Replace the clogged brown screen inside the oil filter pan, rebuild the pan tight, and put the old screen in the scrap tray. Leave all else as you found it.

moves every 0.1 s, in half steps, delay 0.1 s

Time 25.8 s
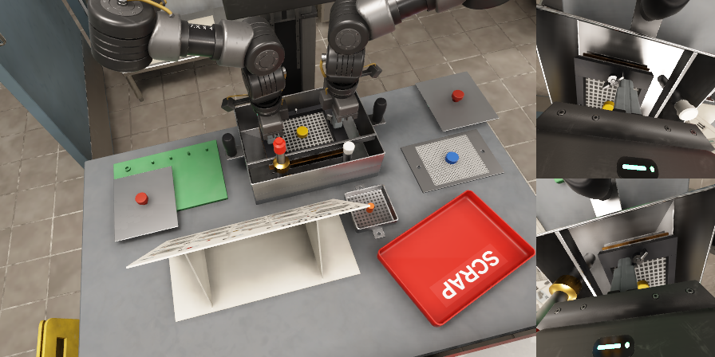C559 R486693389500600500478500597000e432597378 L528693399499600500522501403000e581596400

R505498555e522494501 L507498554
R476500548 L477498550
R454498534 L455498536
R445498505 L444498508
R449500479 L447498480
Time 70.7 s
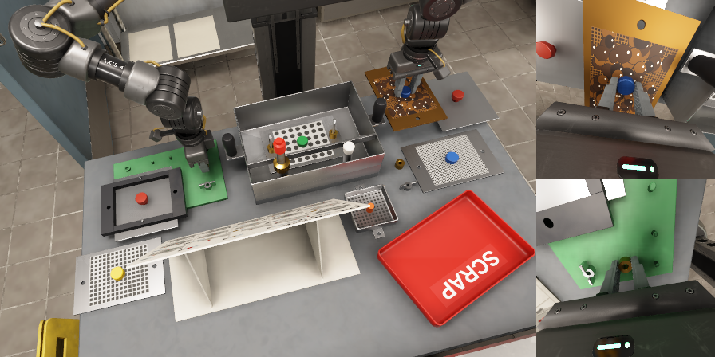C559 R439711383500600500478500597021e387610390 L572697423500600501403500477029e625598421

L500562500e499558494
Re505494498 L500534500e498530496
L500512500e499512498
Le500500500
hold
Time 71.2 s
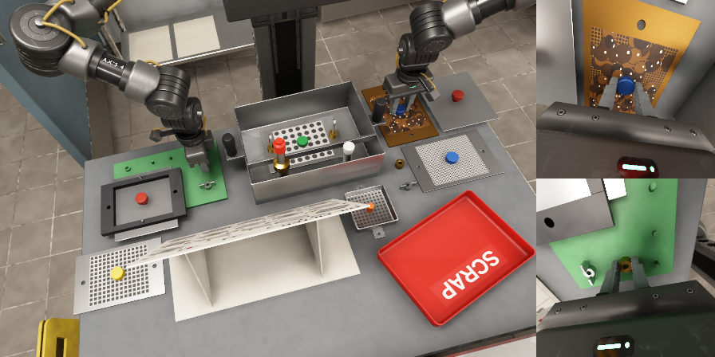C559 R439711383501600500477500597021e388609390 L572712423500600500403500477029e624612419

hold
L500502500500500500517
hold
hold
hold
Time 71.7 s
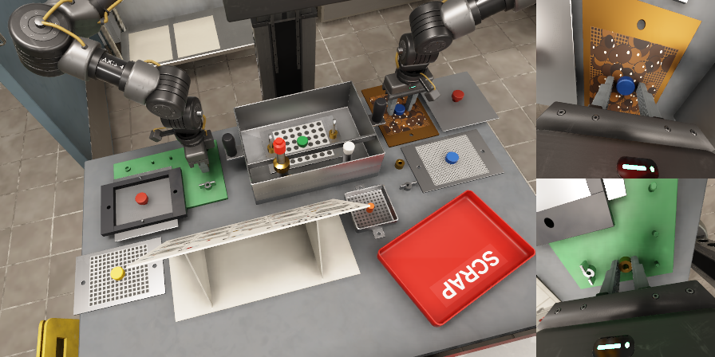C559 R439711383501600500478500597021e388609390 L572712423500600500403500477046e624612419

L500496500
L500478500
L503460497500496500500
L508454488500486500500
L513460476500476500500
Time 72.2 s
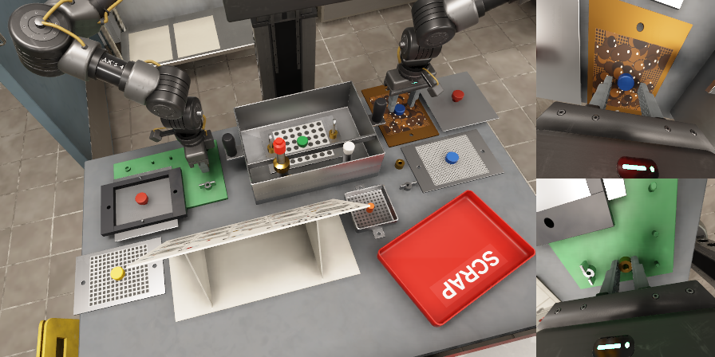C559 R439711383501600500478500597021e388609390 L573707422500600500403500474046e625608419

L517474470500468500500
L522486466500464500500
L522492466500464500500
L522496466500464500500e512490512
L522500466500464500500e509492509
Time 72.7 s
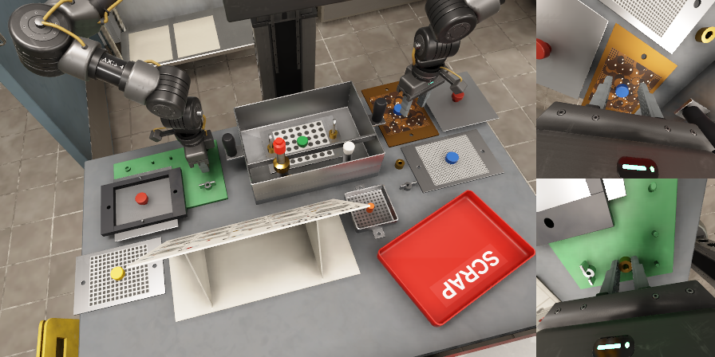C559 R439711383500600500478500597021e388609390 L578702414500600500416500446046e629602424

L522502466500462500500
L520502467500462500500
L522502466500464500500
L522502466500464500500
L522502466500462500500
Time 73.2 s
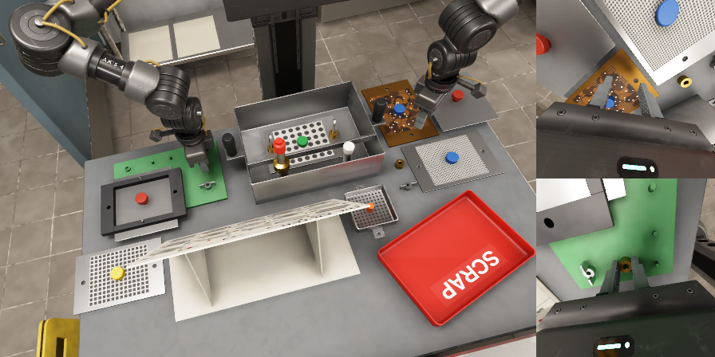C559 R439711383501600500478500597021e388609390 L584702405499600500439500421046e631602426

L522502466499462498500
L520502467499464498500
L520502467500464500500
L522502466500464500500
L522502466500464500500e497500497
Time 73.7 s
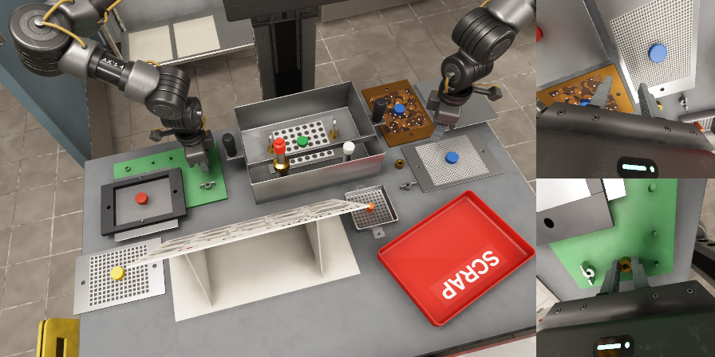C559 R439711383501600500478500597021e388609390 L590703396500600501470500405046e632603427

L522502466500464500500e493498494
L520502467500462500500
L520502467499462498500
L522502466499464498500
L522502466500466500500
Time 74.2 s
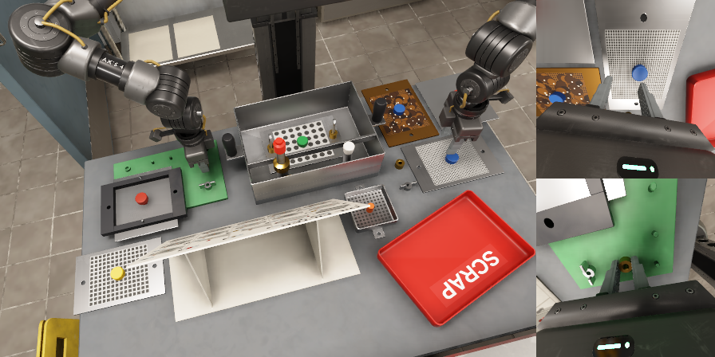C559 R439711383501600500478500597021e388609390 L595703386500600501504501400046e631604426

L516502473500472500500
L511502482500478500500
L507500490
hold
hold
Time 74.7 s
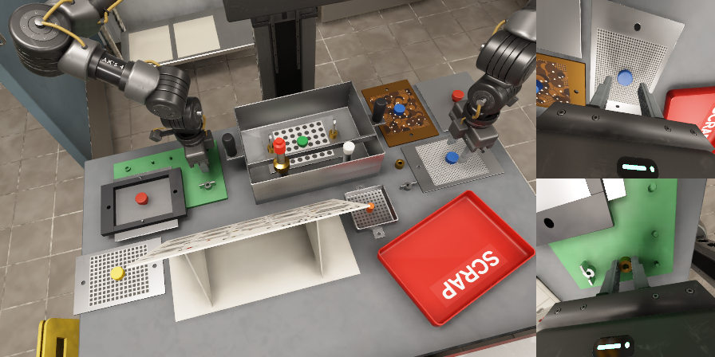C559 R439711383501600500478500597021e388609390 L599704381500600501523501403046e630606424

hold
hold
L498518501
L497536503
L499542503
L498534501
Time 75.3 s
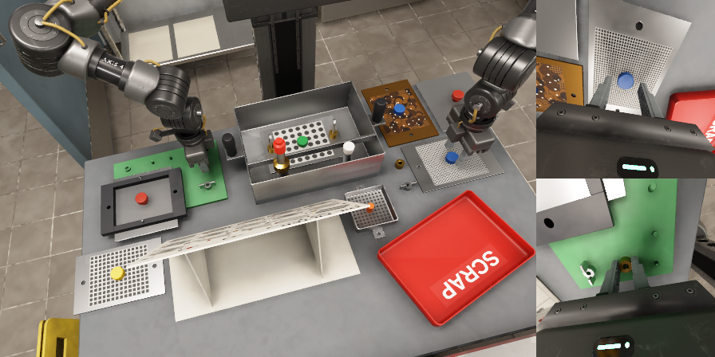C559 R439711383501600500478500597021e388609390 L598708382500600501523501403046e630608424

L498518501
L500506500
L500500500
L500500500498498501460
L500500500498500501460
L500500500500500500460
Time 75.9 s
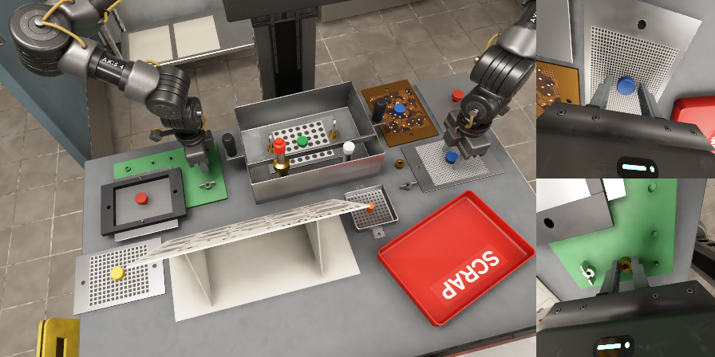C559 R439711383501600500478500597021e388609390 L598712381500600500523500403046e630611423

hold
L500498500500500500469
hold
L500494500
L500476500
L498450501e502462505
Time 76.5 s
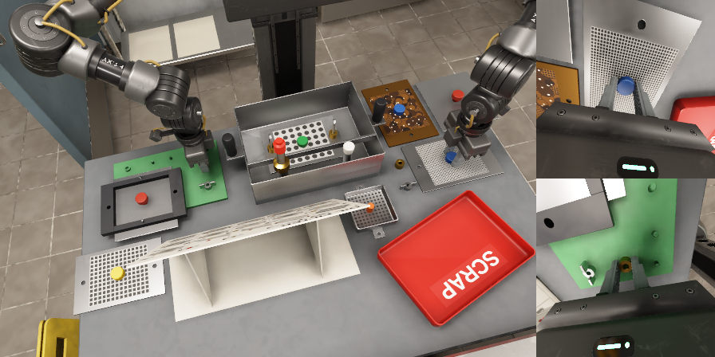C559 R439711383500600500478500597021e388609390 L598712382500600500523500403029e630611423

L494418501
L486394502
L471388504
L458394508
L440408512e473436493
